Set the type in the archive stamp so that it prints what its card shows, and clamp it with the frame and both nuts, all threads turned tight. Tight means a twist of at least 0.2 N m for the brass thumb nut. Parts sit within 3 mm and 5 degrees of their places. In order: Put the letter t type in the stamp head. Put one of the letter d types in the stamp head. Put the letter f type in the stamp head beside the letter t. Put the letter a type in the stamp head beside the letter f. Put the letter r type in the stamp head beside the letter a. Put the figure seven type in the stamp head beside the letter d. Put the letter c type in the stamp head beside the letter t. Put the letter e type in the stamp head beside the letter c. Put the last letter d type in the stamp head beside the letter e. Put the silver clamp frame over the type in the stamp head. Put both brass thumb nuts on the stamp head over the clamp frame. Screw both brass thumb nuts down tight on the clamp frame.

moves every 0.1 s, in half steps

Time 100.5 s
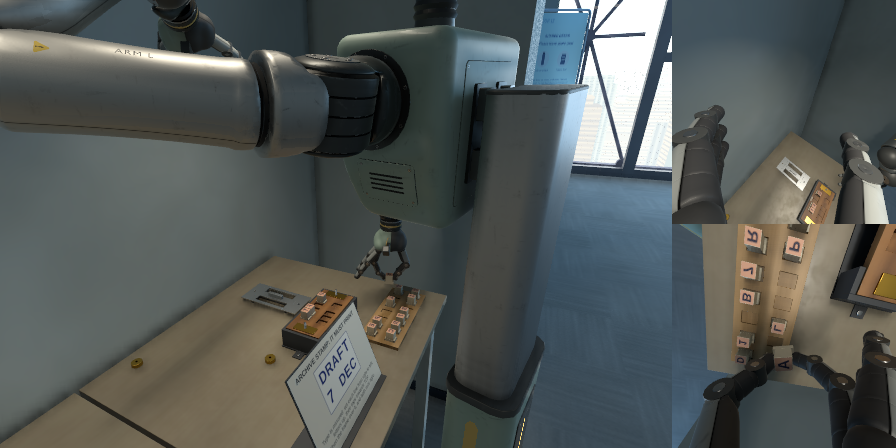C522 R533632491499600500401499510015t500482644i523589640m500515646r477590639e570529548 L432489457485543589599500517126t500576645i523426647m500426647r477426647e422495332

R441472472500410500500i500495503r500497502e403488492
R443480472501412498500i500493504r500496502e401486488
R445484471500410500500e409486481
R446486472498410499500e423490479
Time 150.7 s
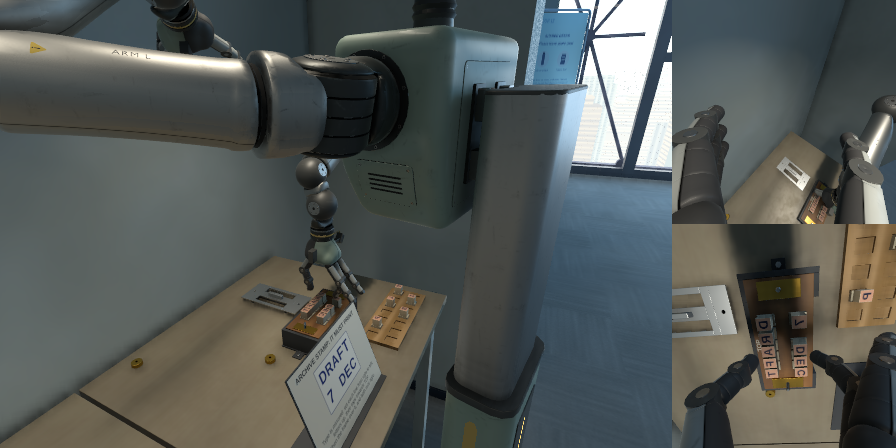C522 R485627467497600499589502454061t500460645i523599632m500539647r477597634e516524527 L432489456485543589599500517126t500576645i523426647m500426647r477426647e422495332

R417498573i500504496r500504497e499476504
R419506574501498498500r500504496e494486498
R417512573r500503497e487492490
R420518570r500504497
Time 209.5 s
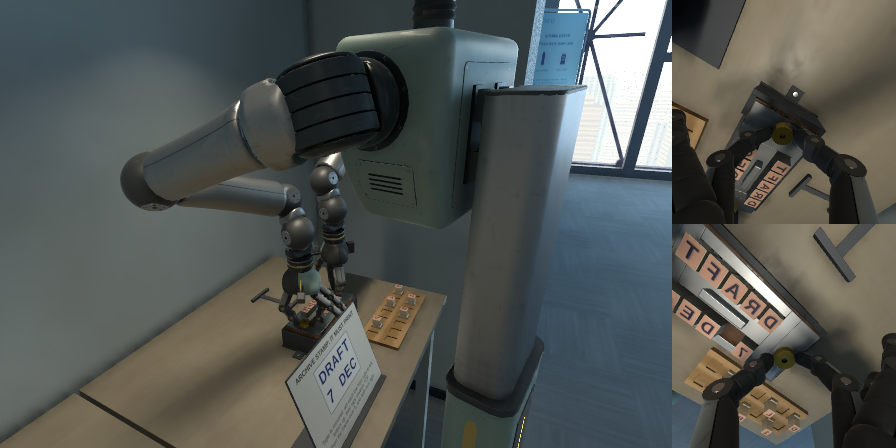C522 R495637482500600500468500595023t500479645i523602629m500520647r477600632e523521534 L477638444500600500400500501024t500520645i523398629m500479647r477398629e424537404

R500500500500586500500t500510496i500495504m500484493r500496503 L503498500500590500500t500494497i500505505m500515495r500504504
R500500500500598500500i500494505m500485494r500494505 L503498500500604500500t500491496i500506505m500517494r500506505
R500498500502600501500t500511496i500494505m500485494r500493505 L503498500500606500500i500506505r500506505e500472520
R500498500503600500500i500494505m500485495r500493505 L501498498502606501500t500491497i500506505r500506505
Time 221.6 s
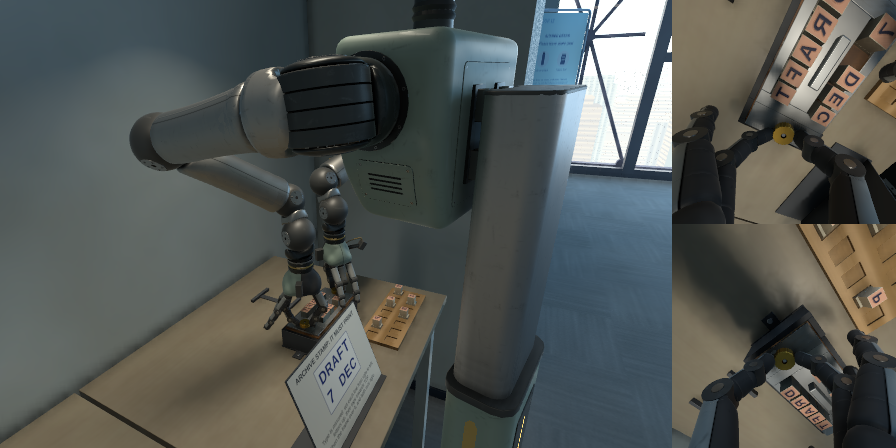C522 R496637483499600500552500415022t500480644i523578645m500520646r477578645e537538536 L478638444500600500600500501022t500520645i523420645m500481646r477411640e425522415

R501498498500414500500i500501500r500501500 L501486498500410500500
R498498499500398500500t500499500r500501500 L503488500502392501500m500499500
R500498497500398500500t500499500m500501500 L503496500502390501500t500501500
R500496497500396500500t500498500m500502500 L502498501500388500500t500503500i500494496m500498500r500496497
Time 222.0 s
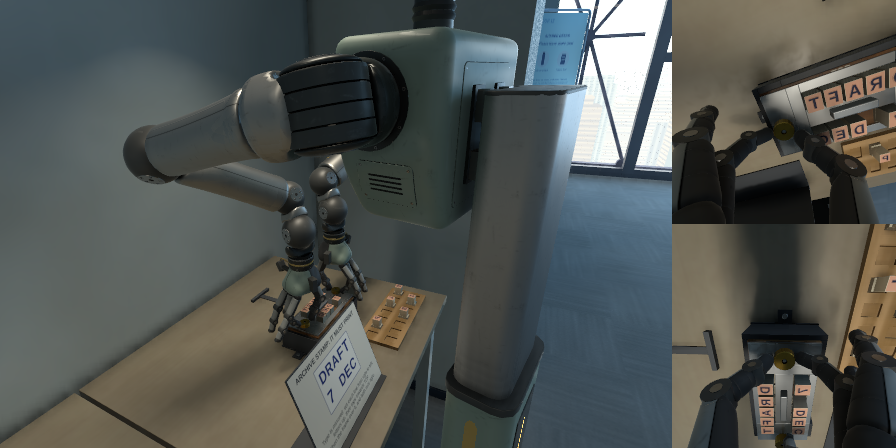C522 R496637483500600500596500473025t500478645i523579645m500521646r477579645e533533537 L478636444500600500569500572024t500521645i523420645m500480646r477411640e424527410

R501492498500396500500e481472498 L500500500500388500500i500488493r500494495
R500490497500398500500e480468500 L500500500500390500500i500486492m500498500r500493495
R500492497500398500500t500499500i500511494r500511494e481472498 L502500501500390500500t500502500i500487491r500491493
R500496497498396499500t500499500i500514492r500515491e484476498 L502500501500390500500i500490492r500492494
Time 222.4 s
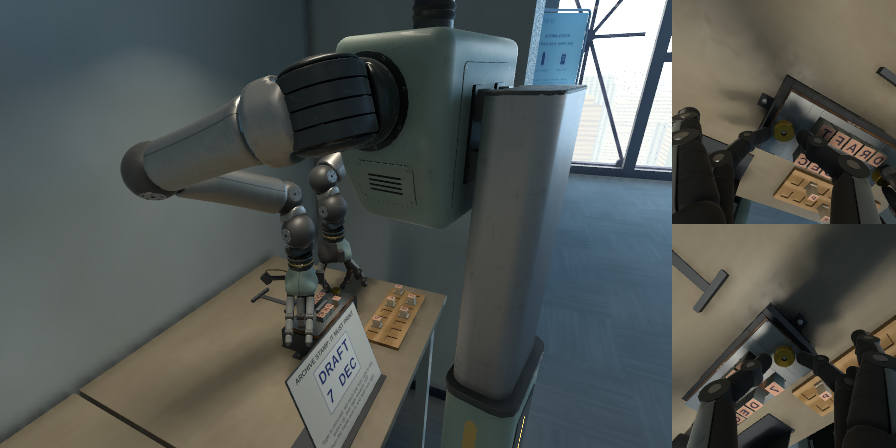C522 R495636482500600500588500548027t500477645i523584642m500522646r477585642e529527536 L477637444500600500493500600028t500524645i523405635m500478646r477402633e423533406

R501496498498396499500t500499500i500517489r500516490 L500502500500390500500i500493494
R501498498499398502500i500513491r500512491 L501506498500390500500i500495496r500497497
R502498497499398502500i500510492r500509493 L501508498500390500500i500497497e504522488
R502498497500398500500r500506495 L498504499502392501500e500500500
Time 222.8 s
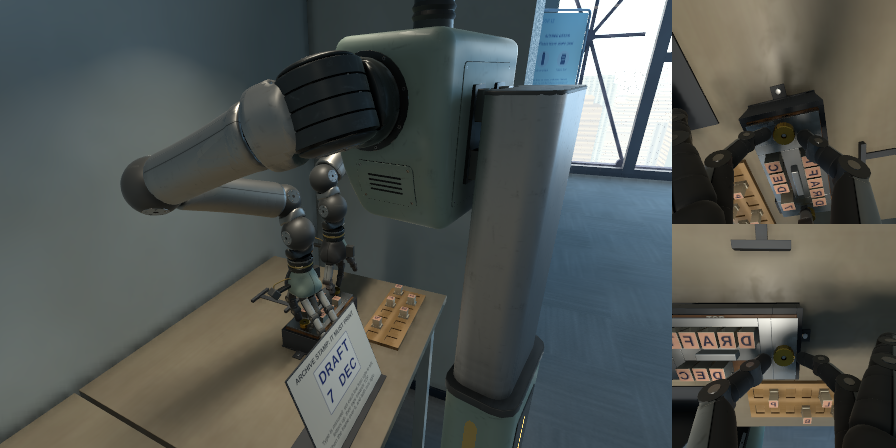C522 R495635482500600500530500595028t500476645i523600631m500522646r477600631e526523535 L477638444500600500422500563029t500524645i523399630m500478646r477398630e424538403

R502500497500396500500i500502498r500504497 L500500500502390501500i500499499r500499499
R501506498500396500500e477476487 L501498498500388500500e499494504
R501510498500404500500i500503498 L501500496498398499500e499492504
R501506498500440500500i500504496 L500498500500436500500
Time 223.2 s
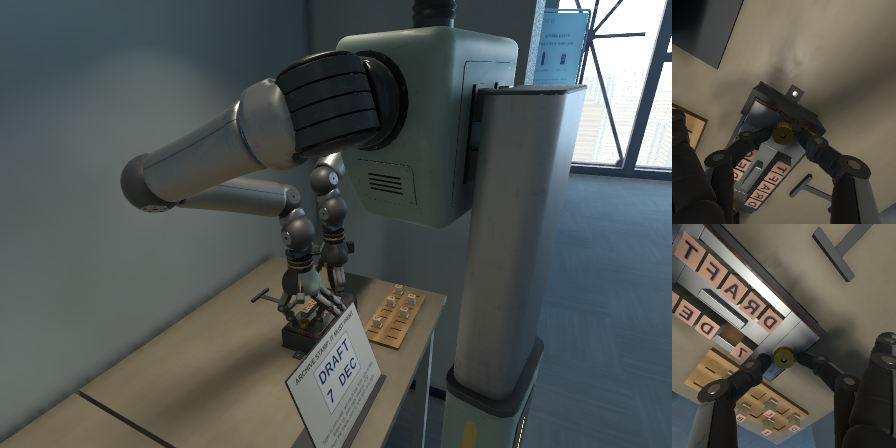C522 R495637482500600500465500594028t500476645i523600632m500522646r477603629e521518533 L477638444500600500400500499029t500524645i523397629m500477646r477398629e424537403

R501502498500478500500i500503497 L501500498
hold
L501498498500500500500
hold
Rt500501500m500499500 Lt500499500m500501500
R501498498500504500500t500504500m500495500 L501500498500504500500t500495500m500505500
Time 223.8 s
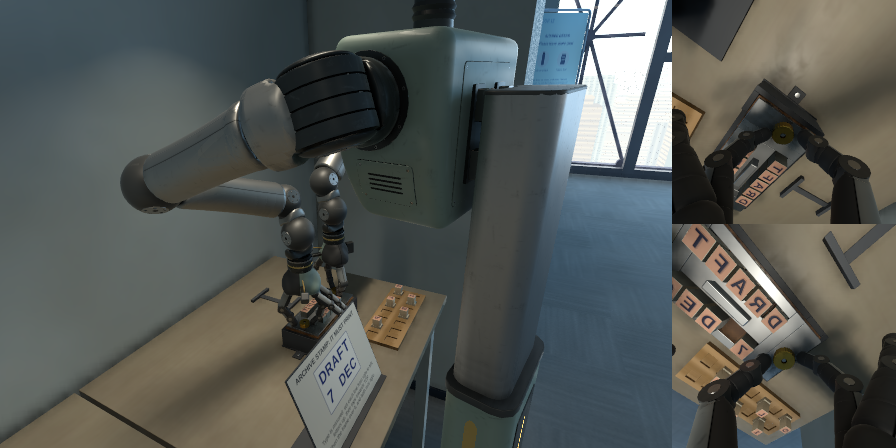C522 R495637482500600500456500590028t500476645i523603629m500522646r477603629e520518532 L477638444500600500401500488029t500524645i523397629m500478646r477398629e424538403

R503498500500508500500 L501500498500510500500
R503498500500516500500t500504500m500495500 L501498498500518500500t500495500m500500501
R501500498500530500500t500501500m500497499 L501498498500530500500t500499500m500503499
R501500498500558500500t500505499i500497503m500491497r500497502 L503500500500560500500t500496499i500503503m500510497r500503503
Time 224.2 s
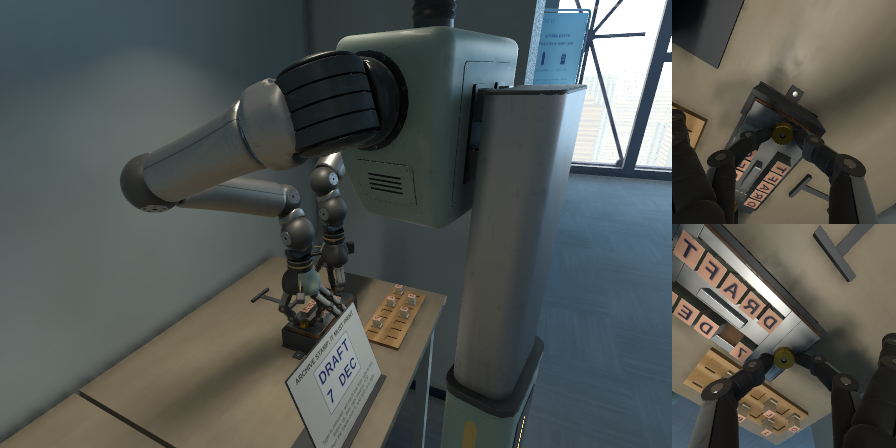C522 R495637482500600500465500594023t500479645i523603629m500519647r477603629e521519533 L477638444500600500400500498024t500520645i523397629m500479647r477398629e424537403

R501498498500584500500t500509497i500494505m500485494r500494505 L503500500500590500500t500493497i500506505m500516494r500506505
R501498498500596500500t500510496i500494505m500484494r500494505 L503498500502602501500t500491496i500506505m500516494r500506505e498472519
R500498500502602501500t500511496i500494505m500483494r500494505 L501498498502608501500t500489496i500506505m500516494r500506505
R500498500502600501500i500494505r500494505 L502498497500608500500i500506505r500506505
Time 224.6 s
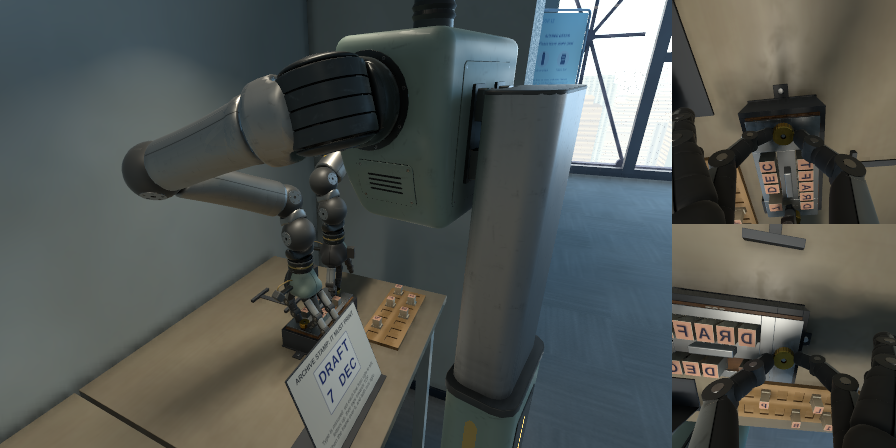C522 R495637482500600500526500596020t500480645i523597634m500518646r477597634e526524535 L477638444500600500420500560020t500519644i523403634m500481646r477403634e424532407

R500498500500600500500i500493505m500484494r500493505 L502498497500608500500t500490497i500507505r500507505
R500498500500600500500i500493505r500493504 L502498497500608500500i500507505r500506504
R500498500503602500500e512518501 L502498497499608502500e504470528
R500498500503600500500i500496503r500494504 L502498497499606502500i500504503r500505503
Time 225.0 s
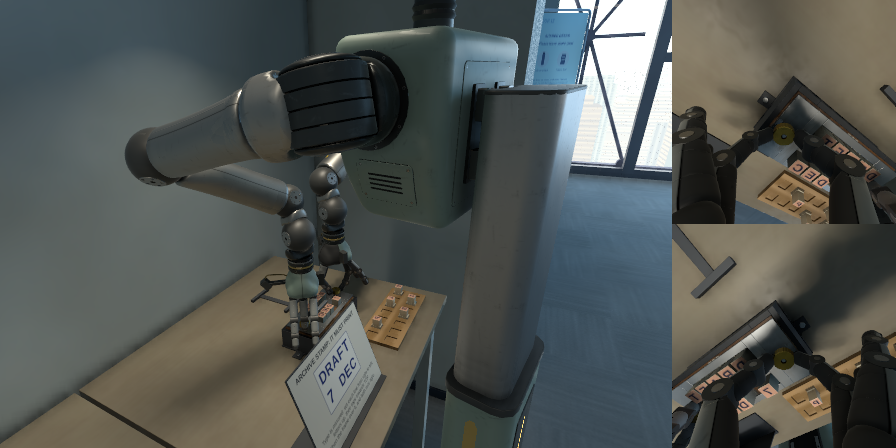C522 R495637483500600500590500544020t500480645i523589640m500518646r477588640e530529536 L477638444500600500497500600020t500520645i523411640m500482646r477411640e424527412

R502498501500600500500i500498501r500493504 L502498497500606500500
R502498501500600500500 L502498497500606500500t500489496i500501500m500515495r500505503
R502498501502600501500i500501499r500497501 L501498496500608500500e502480511
R503498500503600500500r500498501 L501498496500606500500e500492503
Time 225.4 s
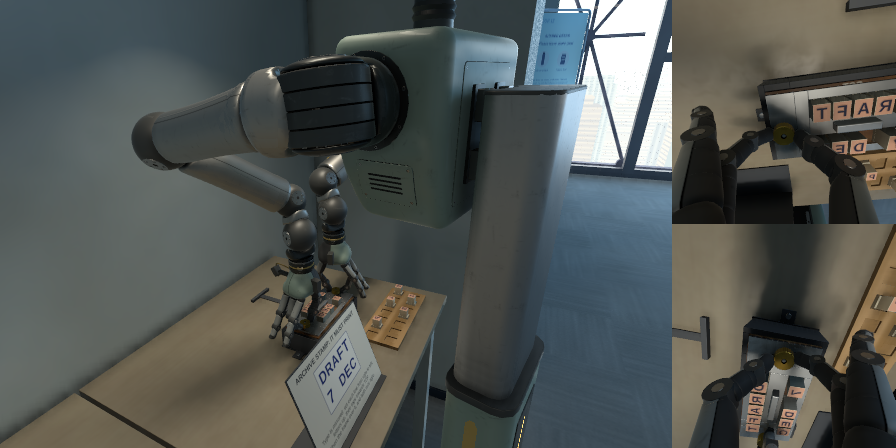C522 R495637483500600500596500472020t500480645i523584643m500518646r477581644e534534536 L478638444500600500570500572020t500520645i523415643m500482646r477416642e425522416

R503498500501602498500r500497501 L501498496500608500500e498500496
R503498500500602500500 L500498497500610500500e498500496
R503498500502594501500 L500498497500602500500
R503498500502558501500 L501498496500564500500
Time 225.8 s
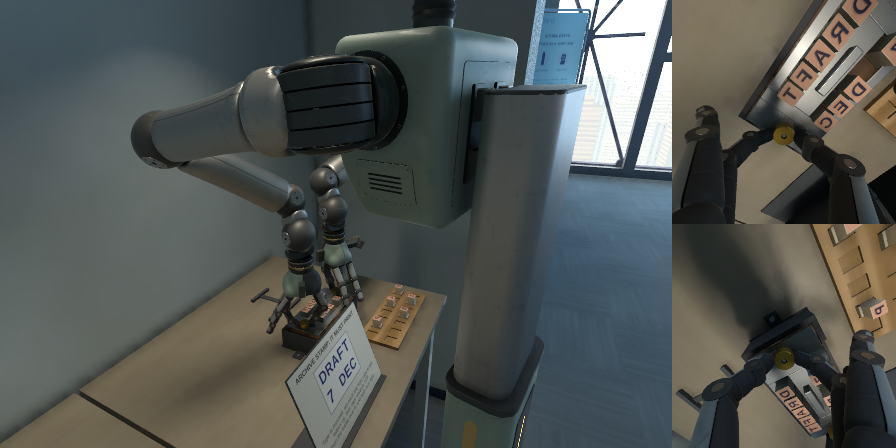C522 R496637483500600500552500415020t500480645i523584643m500518646r477578645e537538536 L477638444500600500600500502020t500520645i523417644m500482646r477416643e426521416

R503498500500522500500
hold
hold
R503498500501492498500t500505498i500502499m500491497 L500498497500494500500t500495498i500497498m500508497
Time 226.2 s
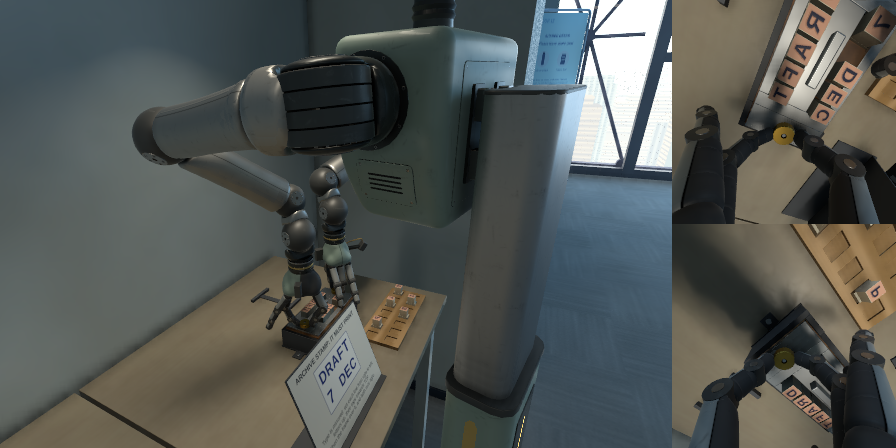C522 R496637483500600500543500410020t500480644i523584643m500518646r477578645e537539536 L477638444500600500600500491020t500519645i523417644m500482647r477416643e426520417

R503498500501482498500t500499500i500501500m500499500 L500498497500482500500t500499500i500499500m500500501
R503498500500448500500m500501500e489484502 L502492497500446500500t500501500m500499500
R500498500500414500500t500499500 L501486498500408500500
R498498499500398500500t500499500i500499500 L502488501500390500500t500501499m500500499
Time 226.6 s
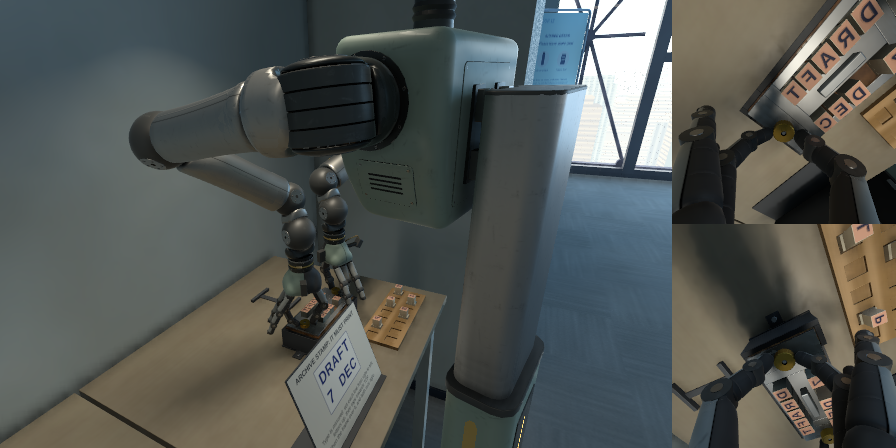C522 R496637483500600500566500424023t500479645i523584643m500520647r477578645e535536536 L478637444500600500598500518024t500521645i523417644m500480647r477416643e425522414

R500498497499396502500t500498500i500501500m500501500r500502499 L502496501500388500500t500501500m500499500r500499499
R501496498499396502500t500497500i500504498m500502499r500504498 L500500500500390500500t500503500i500493496m500497500r500493496
R500492497500394500500m500503499r500504498e480470500 L503500500500388500500i500489493r500489493
R500490497500398500500t500499500i500504497m500502500r500507497e477468497 L503498500500390500500i500488491r500490493
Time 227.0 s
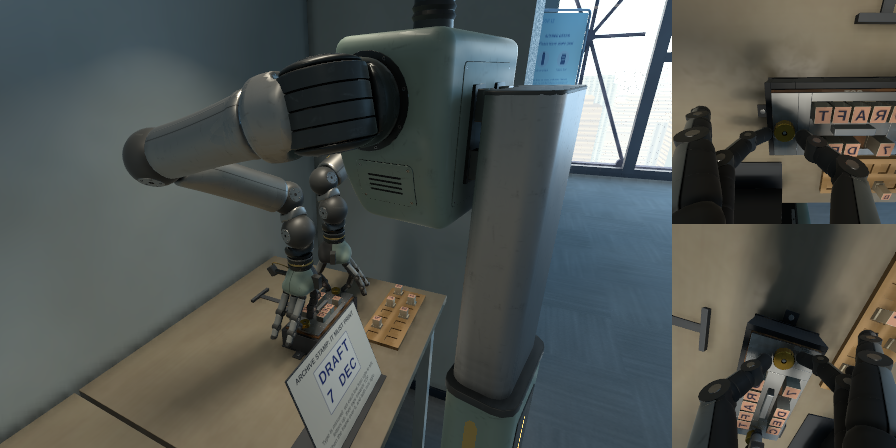C522 R495637483500600500600500503028t500477645i523588641m500522646r477581643e532531536 L478637444500600500543500590027t500523645i523411640m500478647r477409639e424529409

R500492497500398500500i500507495r500512493e481472498 L500498500500392500500i500489492r500491493
R502494497500396500500t500499500i500509493r500513491e482476497 L500502500500390500500t500501500i500492494r500491493
R501496498500396500500r500513491 L500504500500388500500i500494495r500493494
R501498498498398499500i500511491m500499500r500509493 L500506500502390501500i500496497e502524487
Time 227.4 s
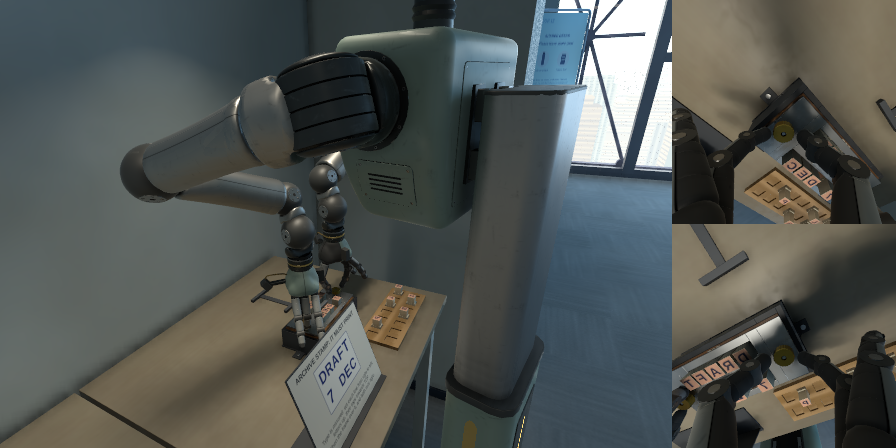C522 R495636482500600500577500564030t500476645i523591639m500523647r477593636e528526536 L477637444500600500473500596029t500524645i523400632m500478647r477402633e423535405

R502500497498398499500i500511491r500507495 L500506500502392501500r500496496
R502500497499398502500 L501504498500392500500r500497498
R502500497499398502500i500507494e480472493 L500502497500390500500e502504497
R501504498500396500500i500504496r500501499 L500500497500388500500i500499499r500496496
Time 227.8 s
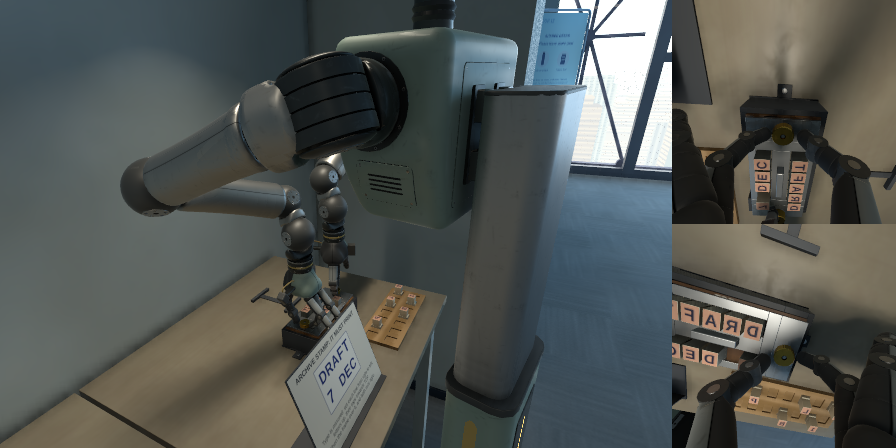C522 R495636482500600500501500600029t500476645i523600632m500523647r477602630e524521535 L477638444500600500407500537029t500524645i523398630m500478647r477400632e424538403

R501508498500402500500i500503497 L500498500500396500500e501506496
R501508498500440500500 L501500498500436500500
R501502498500478500500 L503498500500476500500
hold
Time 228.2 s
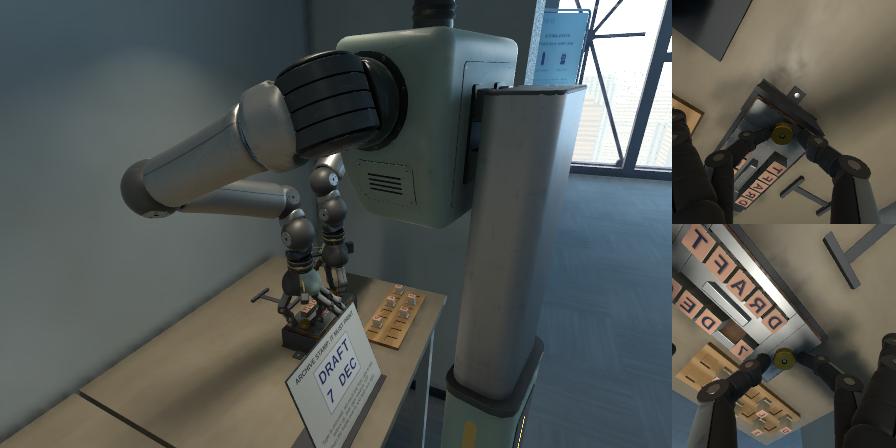C522 R495637482500600500456500590029t500476645i523603629m500523647r477603629e521518533 L477638444500600500401500488029t500524645i523397629m500477647r477398629e424539402

L501498498
Rt500501500m500498500 Lt500499500m500502500
R501498498500504500500t500505500m500495500 L501498498500504500500t500495500m500505500
R501498498500510500500m500495500 L501498498500510500500m500505500
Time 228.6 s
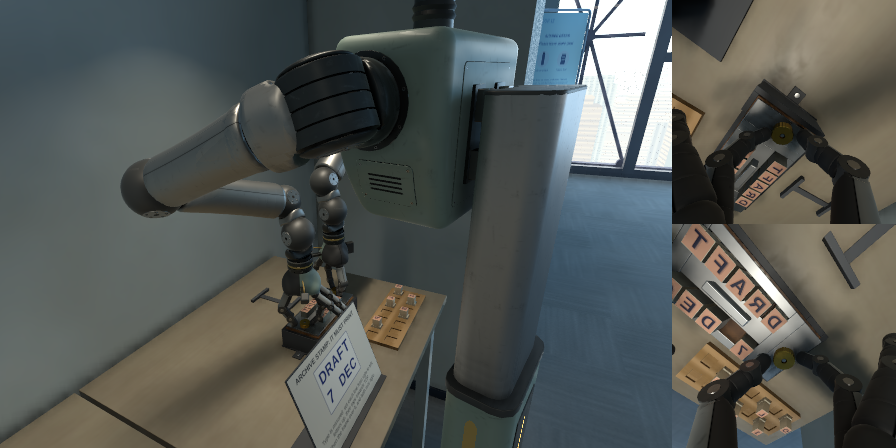C522 R495637482500600500457500590026t500477645i523603629m500521647r477603629e521518533 L477638444500600500401500489027t500523645i523397629m500478647r477398629e424539402

R501500498500518500500t500505500m500495500 L501500498500518500500t500495500m500500499
R501500498500528500500t500501500m500497499 L501500498500530500500t500499500m500504499
R501500498500556500500t500504499i500497503m500491497r500497503 L503498500500560500500t500497499i500503503m500510497r500503503
R501500498500584500500t500508497i500494505m500485494r500494505 L503498500500590500500t500493497i500506505m500516495r500505504
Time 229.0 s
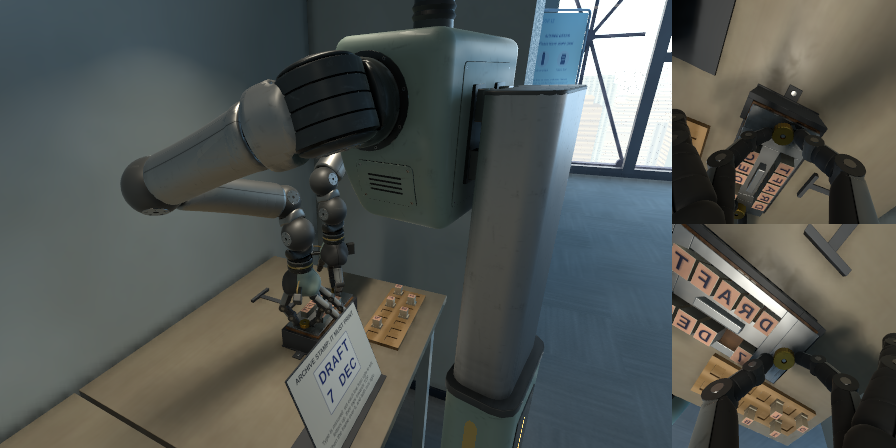C522 R495637482500600500473500596023t500479645i523603629m500519647r477603629e523520534 L477638444500600500400500507023t500520645i523397629m500480647r477398629e424538403

R503498500500598500500t500510496i500494505m500484493r500494505 L501498498500604500500t500491496i500506505m500516494r500506505
R503498500502600501500t500511496i500494505m500483494r500494505 L501498498500606500500t500490496i500506505m500516494r500506505e498472519
R500498500503602500500i500494505m500484494r500494505 L501498498502608501500i500506505r500506505
R500498500501600498500i500493505r500494505 L502498497502606501500i500506505r500507505
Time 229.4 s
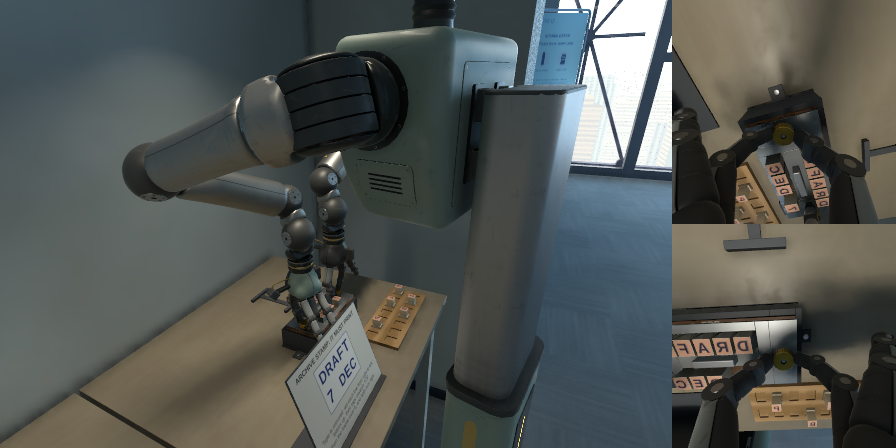C522 R495637482500600500552500586020t500480645i523595635m500518646r477595635e527526535 L477638444500600500441500580020t500519644i523405636m500481646r477405635e424533407

R501498498500602500500i500493505r500494504 L502498497500608500500i500506504r500507504
R501498498502600501500 L502498497500608500500r500507504e501470521
R503498500502600501500i500495503r500497502e513518502 L502498497500608500500i500503502r500507504
R501498498500598500500i500497502r500495503 L502498497500606500500i500504502r500507504
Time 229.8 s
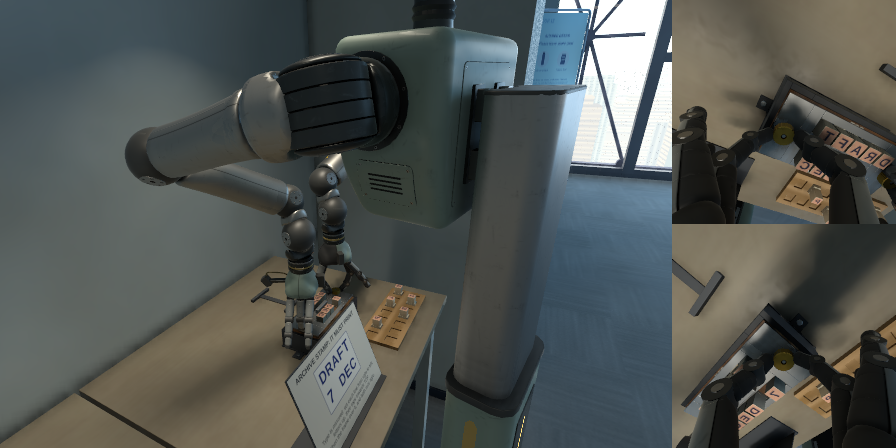C522 R495637483500600500596500527020t500480645i523588640m500518646r477589640e531531536 L477638444500600500517500599020t500519644i523411640m500482646r477414641e424527411

R501498498500600500500 L502498497500608500500i500504502r500507504
R501498498500600500500i500498501r500497502 L502498497500606500500i500503502r500506503
R501498498501600498500i500499500r500498501 L502498497500606500500i500504502e505482514
R501498498503598500500 L501498496500606500500e501488506
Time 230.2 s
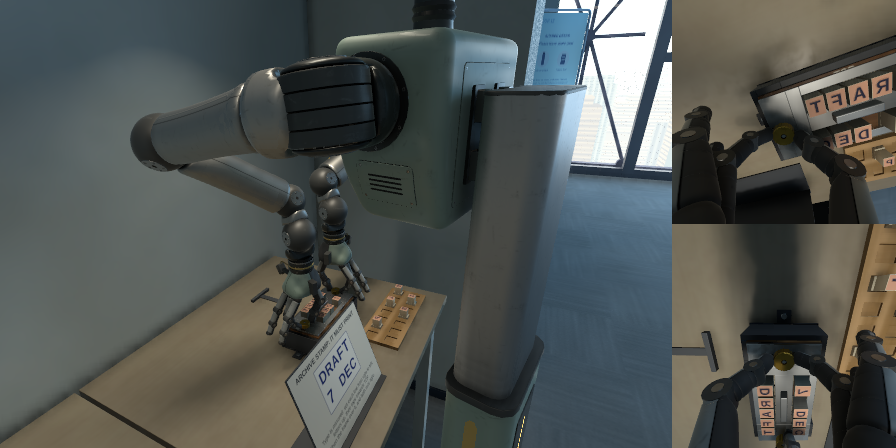C522 R496638483500600500589500454020t500480644i523585642m500518646r477585642e535535536 L478638444500600500583500556020t500519644i523415642m500482646r477421645e425522415

R501498498502600501500i500498501 L500498497500608500500e500502497
R501498498500594500500i500496502r500499500 L500498497500600500500i500502501r500501500e498502496
R501498498500558500500 L500498497500562500500
R501498498500522500500i500497501r500498501 L500498497500524500500
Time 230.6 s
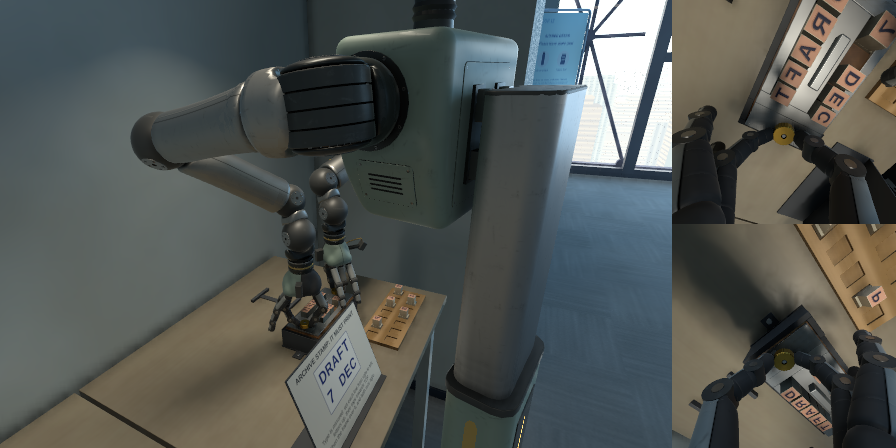C522 R496638483500600500545500411020t500480644i523582643m500518646r477583643e537539536 L477639444500600500600500493020t500520644i523419644m500482646r477422645e425522415

Ri500497501r500496502
Rt500509497i500497501m500485495
Rt500507498m500488496r500498501 Lt500492497i500501500m500512496
R500498500502494501500t500502499i500501500m500496499r500501499 L501498498500494500500t500497499m500504499
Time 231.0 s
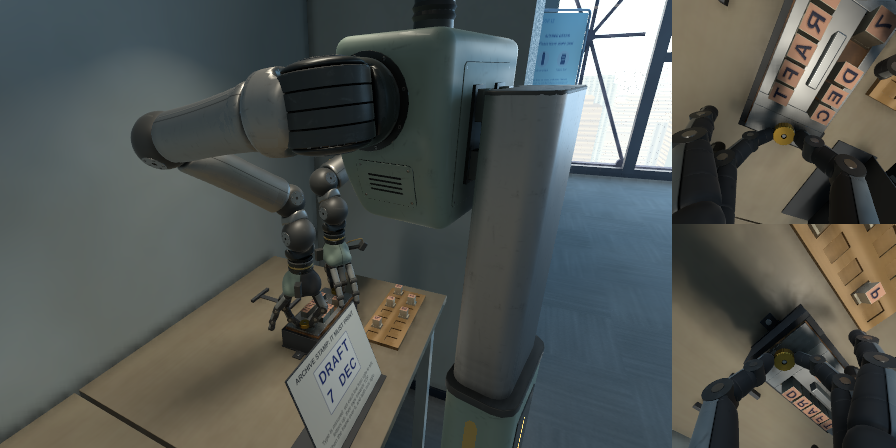C522 R496638483500600500544500410021t500480644i523579645m500518647r477580645e537539536 L477639444500600500600500492020t500520644i523420645m500482646r477422645e425522415

R500498500502482501500t500499500m500500499r500502499 L501498498500482500500t500501500i500499500m500499500
R501498498500450500500m500500499 L501492498500446500500i500499500
R501498498500416500500t500499500e484480501 L501486498502410501500t500501500
R501500498500400500500t500499500m500501500r500501500 L503488500502394501500t500501500m500499500
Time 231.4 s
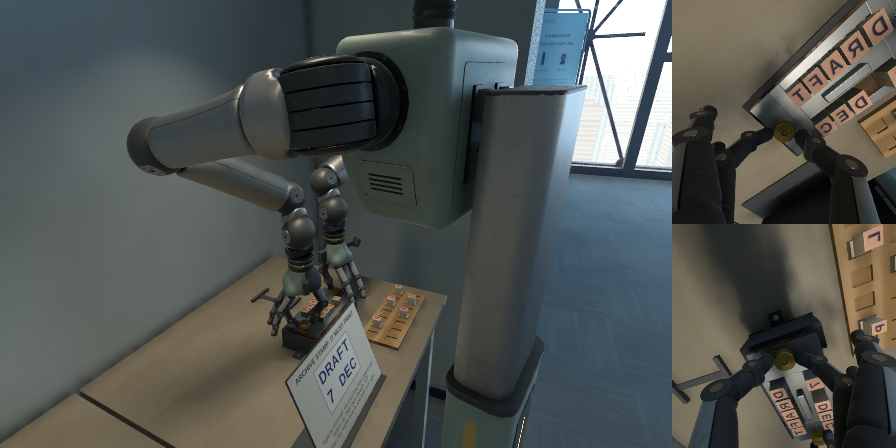C522 R496637483500600500579500439024t500479645i523580644m500520646r477582644e536537536 L477637444500600500592500539024t500521645i523419644m500480646r477422645e424524413

R498498499500396500500t500497500m500502500 L503496500500390500500t500502500m500498500
R500494497500398500500t500497500 L500500500500392500500i500491495r500490495
R500492497500396500500i500503498r500502499 L500500500500388500500t500502500i500485490m500498500r500483491
R501492498500398500500t500499500i500505497r500504497e481472498 L500498500502390501500i500485490
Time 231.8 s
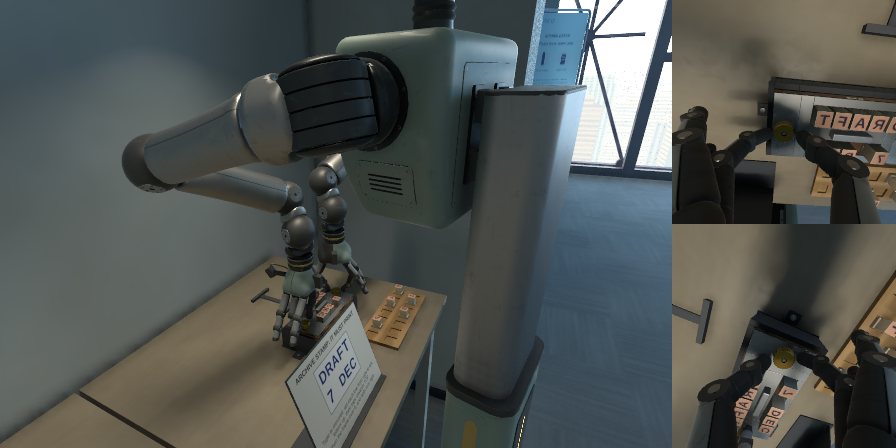C522 R495637483500600500600500502028t500476645i523581644m500522646r477583643e532532536 L477637444500600500543500590027t500523645i523412640m500478647r477413641e423530408

R501492498500398500500i500513492r500510494e480466500 L503498500502390501500t500501500i500489492r500487491
R501494498500396500500i500513492r500512492 L503500500500388500500i500492493r500491492
R501496496498398499500i500513491r500511492 L500504500500390500500i500494495r500493494
R500498497498398499500i500510492r500509493 L500506500500390500500r500495496
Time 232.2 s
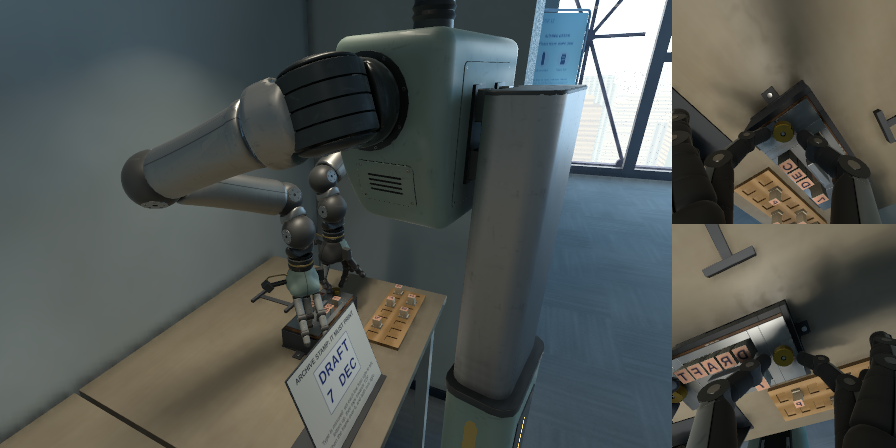C522 R495636482500600500563500577028t500476645i523596634m500522646r477594637e528526536 L477637444500600500454500589029t500524645i523398630m500477647r477399630e424536404

R501498498499398502500r500509492 L500508500500392500500e501520486
R502498497499396502500i500504496 L500506497500390500500e498500499
R502500497500396500500r500504496 L500500500502388501500
R502506497500398500500i500502499r500504496 L501498498502392501500e498498499
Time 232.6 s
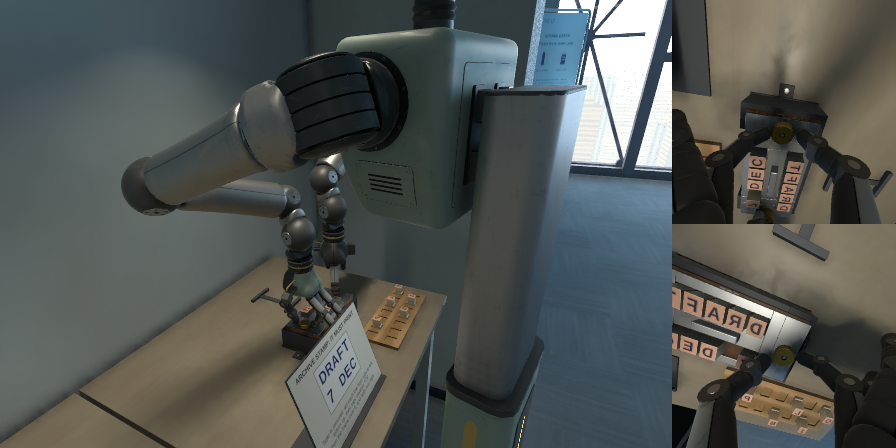C522 R495636482500600500501500600029t500476645i523601630m500522646r477598633e525522535 L477638444500600500407500536029t500524645i523397629m500477647r477397629e424539403

R501510498500404500500i500501500 L501500496500398500500e499494502
R503506500500440500500r500507494 L501498498500436500500
R503502500500480500500 L501498498500478500500
Rr500504496
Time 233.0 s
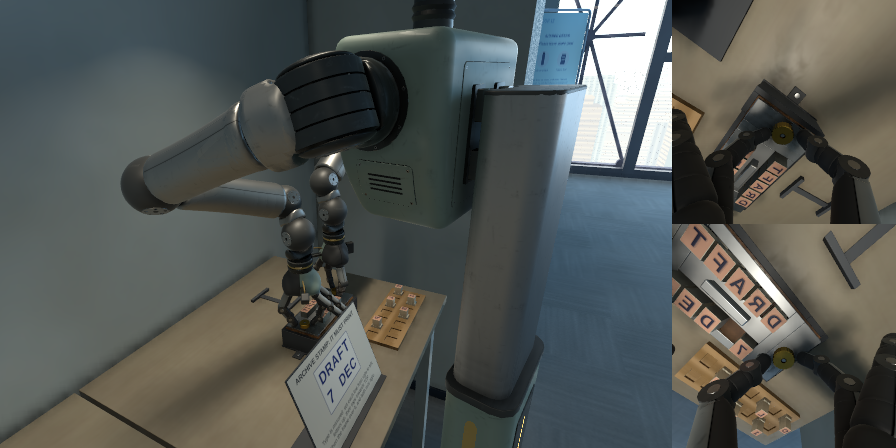C522 R495638482500600500456500590029t500476645i523603629m500522646r477603629e522519533 L477638444500600500401500488029t500524645i523397629m500477647r477397629e424538403

Rr500501499
R501498498t500501500m500499500 Lt500499500m500502500
R501498498500504500500t500504500m500496500 L501500498500504500500t500496500m500505500
R501498498500508500500 L501500498500510500500m500505500
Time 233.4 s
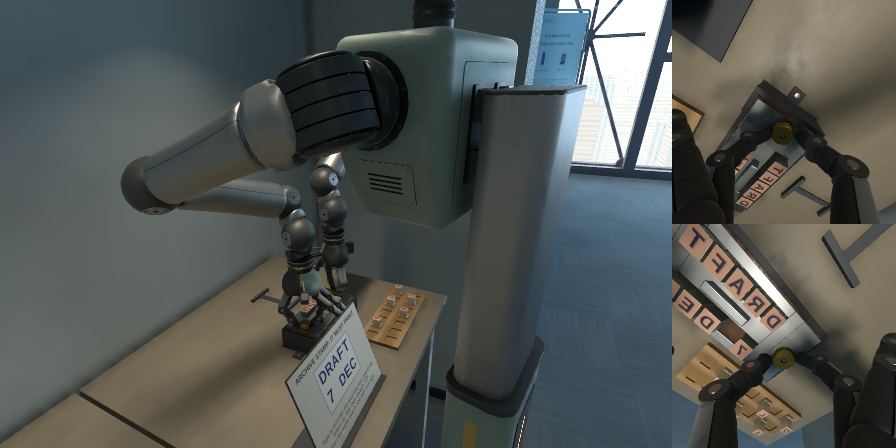C522 R495637482500600500458500591025t500478645i523602629m500520646r477603629e522520533 L477639444500600500401500490025t500522645i523397629m500479647r477397629e424538403

R501498498500516500500t500504500m500496500 L501498498500518500500t500496500m500501500
R501498498500530500500t500501500m500499500 L501498498500528500500t500499500m500503499
R500500500500558500500t500504499i500499501m500493498r500498502 L501500498500560500500t500497499i500501501m500509497r500502501
R498500499500584500500t500508497i500496504m500487495r500494505 L503500500500590500500t500493497i500505504m500515494r500505504e498476519
